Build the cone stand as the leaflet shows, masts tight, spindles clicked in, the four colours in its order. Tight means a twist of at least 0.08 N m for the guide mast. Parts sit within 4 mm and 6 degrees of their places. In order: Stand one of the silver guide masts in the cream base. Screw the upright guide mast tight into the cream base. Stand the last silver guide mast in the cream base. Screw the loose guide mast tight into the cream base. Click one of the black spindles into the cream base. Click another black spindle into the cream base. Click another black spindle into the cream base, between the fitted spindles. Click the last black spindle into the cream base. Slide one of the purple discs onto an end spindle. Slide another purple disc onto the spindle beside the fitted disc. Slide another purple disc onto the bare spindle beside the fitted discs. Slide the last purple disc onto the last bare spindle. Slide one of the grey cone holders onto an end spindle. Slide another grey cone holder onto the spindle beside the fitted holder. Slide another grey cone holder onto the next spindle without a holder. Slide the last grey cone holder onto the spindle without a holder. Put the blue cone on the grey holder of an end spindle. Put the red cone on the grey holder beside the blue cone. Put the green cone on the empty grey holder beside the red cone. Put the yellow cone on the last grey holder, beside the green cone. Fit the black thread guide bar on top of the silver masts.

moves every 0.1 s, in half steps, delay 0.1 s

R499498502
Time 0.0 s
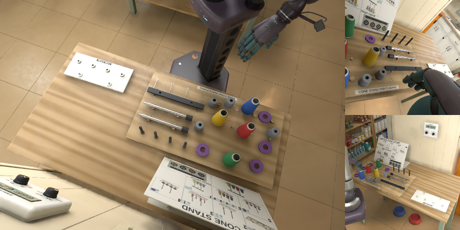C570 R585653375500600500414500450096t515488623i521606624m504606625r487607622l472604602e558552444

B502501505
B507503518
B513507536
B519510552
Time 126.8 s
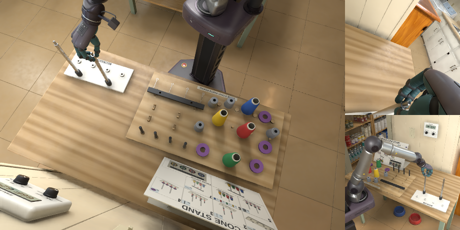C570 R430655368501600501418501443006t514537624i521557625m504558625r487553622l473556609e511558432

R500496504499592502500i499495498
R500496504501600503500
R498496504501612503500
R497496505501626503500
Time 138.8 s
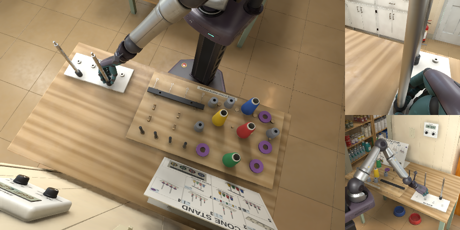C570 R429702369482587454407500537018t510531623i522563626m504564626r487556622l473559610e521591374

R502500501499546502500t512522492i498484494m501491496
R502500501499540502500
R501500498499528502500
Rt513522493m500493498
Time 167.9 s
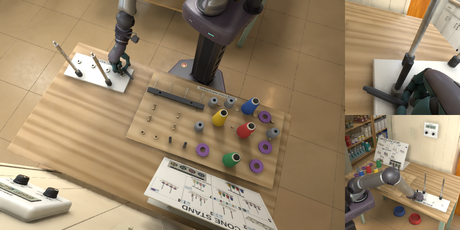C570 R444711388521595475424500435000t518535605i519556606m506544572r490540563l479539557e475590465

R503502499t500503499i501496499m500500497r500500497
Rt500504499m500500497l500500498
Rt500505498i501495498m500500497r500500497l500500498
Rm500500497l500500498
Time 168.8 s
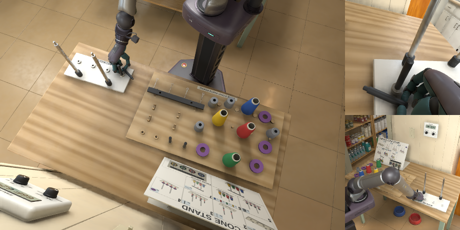C570 R444711388521595475424499435001t518535605i519556607m506545563r490542557l478541551e475590465

hold
R503492499r500501499l500501499
R503484499
R502470501503498504500
R502458505505496507500t501504498i501495498r500501499
R496450512509494516500t501502499i500497499r500501500l501499501
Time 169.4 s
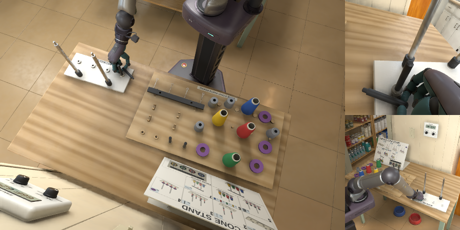C570 R444709388520595476424500435001t518535606i519556607m506545563r490542556l478542551e477588466

R493448521514490525500m500500501r500500501
R486452531519488533500m500500502r500499502l501499502
R482458538521486538500
R478466542521486541500
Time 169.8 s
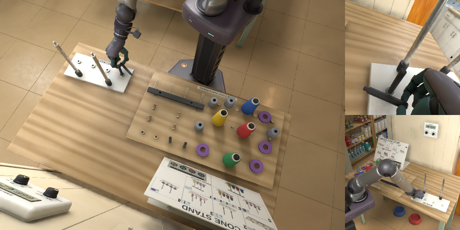C570 R442701392508598484428495430002t519534606i518557608m506545564r490542557l479541552e485575455

R474470541523486542500
R472474535525486543500
R469474529525486543500
R468476522525486543500
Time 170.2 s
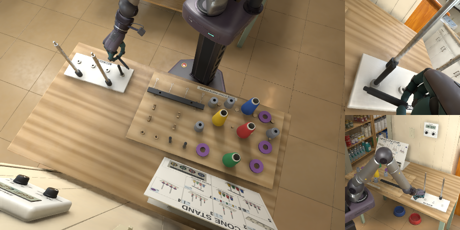C570 R437697398487599496436489424002t519534606i518557608m506545565r490542558l479541553e492568441

R465476515522486543500
R464478508523484542500
R464478504525484543500
R462478498525484543500
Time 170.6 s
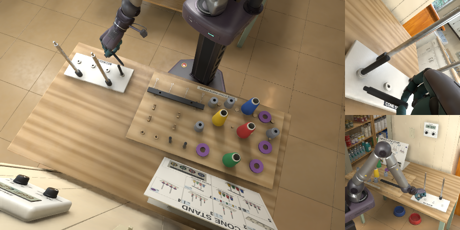C570 R431693401464593506446485417002t519534606i518557608m506545565r490542558l479541553e495567430

R464478495524486544500
R464478492524486544500
R464480490524486544500
R463480489523486542500t500503499m500500501r500500501
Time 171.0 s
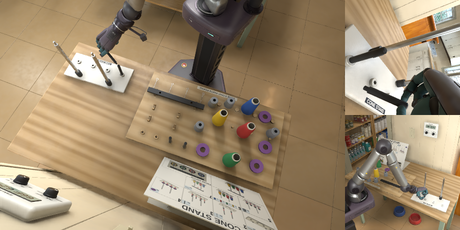C570 R424689400443581514457485411002t519534606i518557608m506545565r490542558l479541553e496569420

R462480487523486542500
R458482485523486542500l500500501
R457482484525486543500
R453484482525486543500
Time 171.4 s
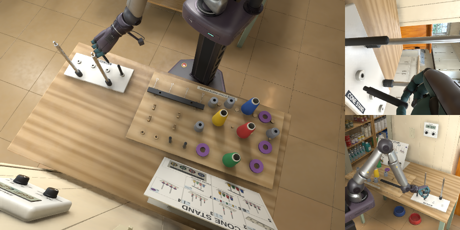C570 R417686398425564518467488406002t518534606i519557608m506545566r490542559l479541553e496573412

R449486480523486542500
R449492482520486540500
R450502483518488534500
R464514488514490525500
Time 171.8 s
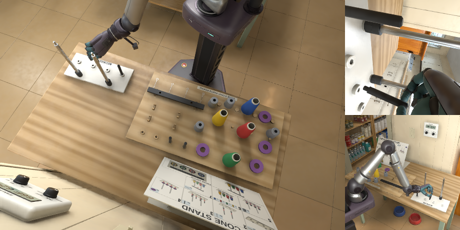C570 R408683395412543518477493403002t518534606i519557608m506545566r490542559l478541553e493580405

R477522492509494518500
R490518497506496510500
R497510501
hold
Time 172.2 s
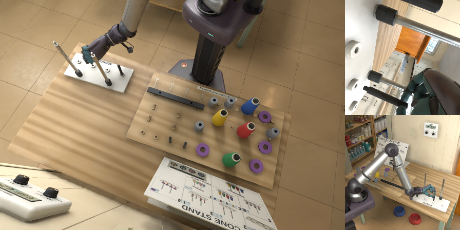C570 R404686393407533517481496402002t518534606i519557608m506545566r490542559l478541553e490586401

hold
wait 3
R499500502
hold
hold
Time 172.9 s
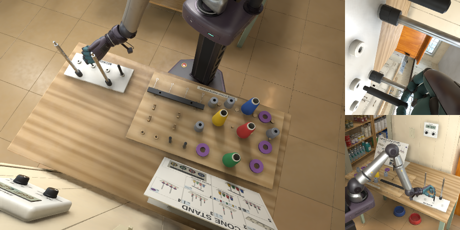C570 R404686393407533517481497402002t518534606i519557608m506545566r490542559l478541553e490586401

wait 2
R502500501
R502504501
R503508499502500501500
R502512501
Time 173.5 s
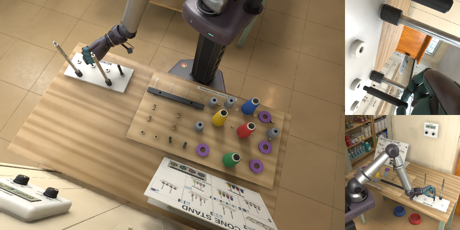C570 R404687393407533517481497402002t518534606i519557608m506545566r490542559l478541553e489587401

R502512501
R501514503
R502514501
R502514501
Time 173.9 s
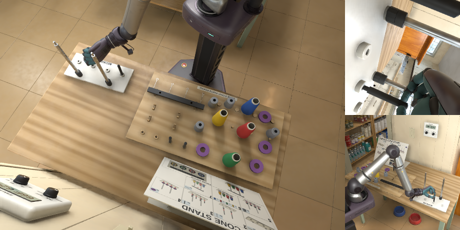C570 R404689393407532517481498402002t518534606i519557608m506545566r490542559l478541553e488589400

R502514501
R502514501
R501512503
hold
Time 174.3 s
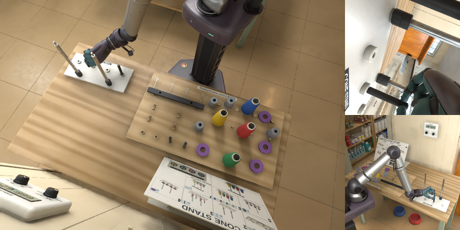C570 R404691393407532517481497402002t518534606i519557608m506545566r490542559l478541553e487591400

Rt501504498i501496498
Rm500500499r500501499l500500499
Rt502505498i501495498m500500498r500501498l500501498
Rt502506498i501494498
Rt502505498i501495498
R502502501t500502499i500499499m500500501r500500501l500499501
R504500502500502500500t500499500i500501500
R514500499t500496501i500504500
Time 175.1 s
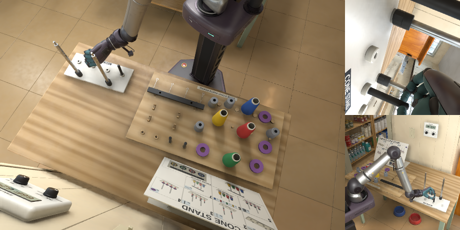C570 R404691393407532517481497402002t517535606i519557608m506545564r490543558l478541552e487591400

R527500496t500494502i499505500
R545496492496502498500t500490500i499511499m500499504r500500502l501499502
R557492491495506493500t500496500i499507500m500499507r500500503l501498503
R555482491488512485500t499491499i498511500m500499507r500498505l501498503
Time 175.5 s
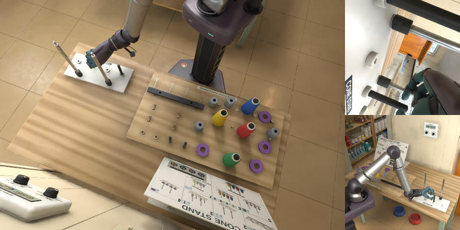C570 R408692392407533518480497402014t517526607i518565607m506544567r490543559l478540554e489589398

R543472491481520476500t500494500m500500505r500498504l501499503
R529464493476526472500i499506500r500500502l500500502
R519462494473528470500t500498500r500500502l500500502
R514462496474528468500m500500501
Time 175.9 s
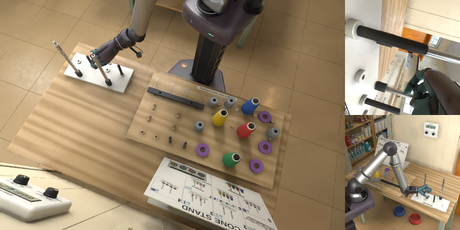C570 R415688391414546524469490405025t517520607i516574608m506544573r490541564l479539557e496580402

R510462498472528467500l500500502
R505462498472528467500r500499501
R504462500472528467500
R502462501474528468500
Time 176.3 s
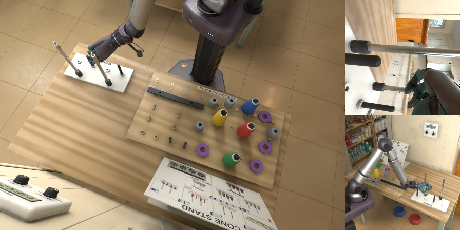C570 R417683391428563528453484413025t517519606i516575608m506543574r490540565l478539559e502571408

R502464501474528468500
R501464503474528468500
R499464502474528468500
R499464502474528468500
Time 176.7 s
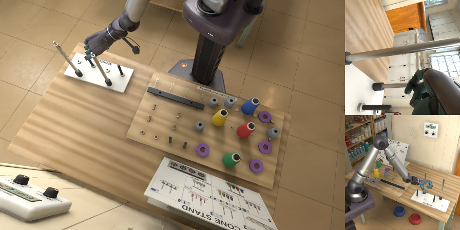C570 R417678391445579527437482425025t517519606i516575608m506543574r490540566l478539560e507565414

R499466502472528467500
R498466504472528467500
R498464504472528467500
R497464505474528468500
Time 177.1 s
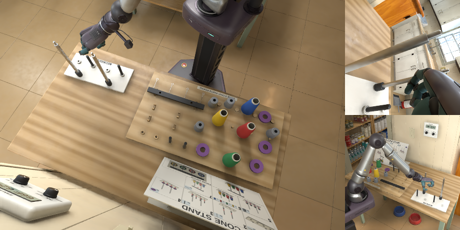C570 R418673390464591522423484438025t517519606i516575608m506543574r490540566l478539560e510562417

R496462503474528468500
R496462503474528468500
R496460503474528468500
R497460505476526472500
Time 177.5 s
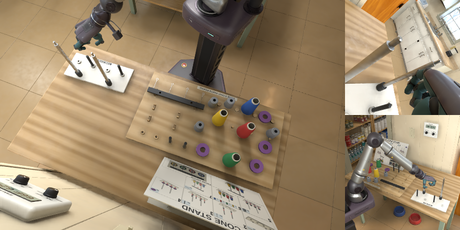C570 R418668390483598512412491453025t517519606i516575608m506543574r490540566l478539560e513561417

R498462504479522475500e513498489
R500468504483518480500
R500474504487512486500
hold
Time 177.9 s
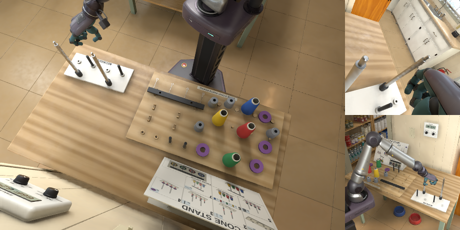C570 R418663390498600502407499464025t517519606i516575608m506543574r490540566l478539560e515560415

hold
R501496503
hold
hold
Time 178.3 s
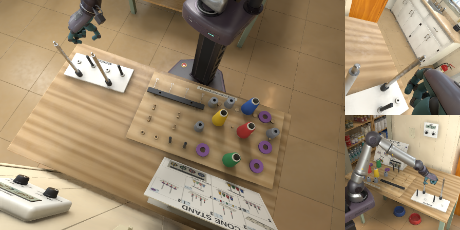C570 R418661390500600500406500466025t517519606i516575608m506543574r490540566l478539560e515560416

Rt500500501i500501502m500500501
Rt501496508i500507510m499501511r500499505l501500501
Rt503486515i501519516m498512532r499502527l501498514
Rt499475515i503524513m498541546r497527550l499510538
Rt499475508i504518506m499554537r496554549l493542546
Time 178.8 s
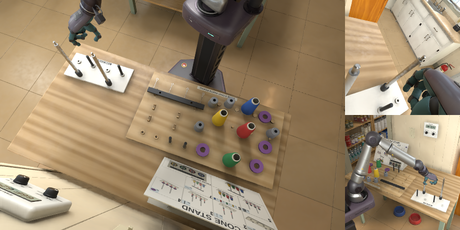C570 R418661390500600500406500466056t518505622i517595624m504556609r489543596l480537578e515560416

Ri504508501m500544516r498562526l492562528
Rt498494499i502505499m500526502r500535506l495550505
Rt498497499i501503499m500512499r501517498l499527493
Rm500506500r500507498l500510495
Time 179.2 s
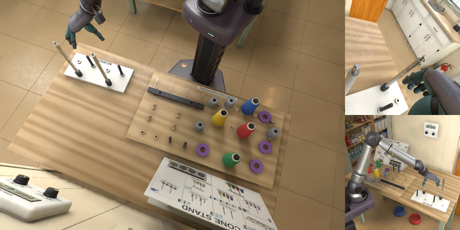C570 R418661390500600500406500466096t515489623i521605624m504604625r487601623l472600605e515560416

Rl500505497
hold
Rr500501500
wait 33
R513500500t500514502i500488501m500492500r500492500l500493504
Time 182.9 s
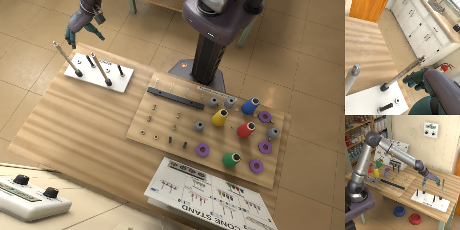C570 R418661390500600500406500466096t515488623i521606624m504606625r487607622l472603603e515560416

R529502497500498500500t500518502i500484501m500488500r500488500l500490505
R556506493500494500500t500516501i500486500m500488500r500488500l500490505
R582508491500490500500t500512500i500488500m500488500r500488500l500489503
R608510485500486500500t500512500i500487500m500488500r500488500l500489502
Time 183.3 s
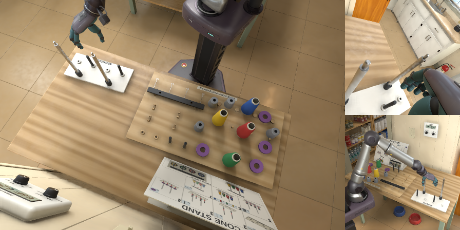C570 R424662390500600500407500464068t515507624i521587625m504592625r487592622l472590609e519558418

R628510477500482500500t500513500i500487500m500488500r500488500l500487500
R637512468499480502500t500512500i500488500m500488500r500488500l500489500
R640514458499476502500t500509500i500490500m500488500r500488500l500489500
R635516445497474501500t500503500i500496500m500488500r500489500l500495500
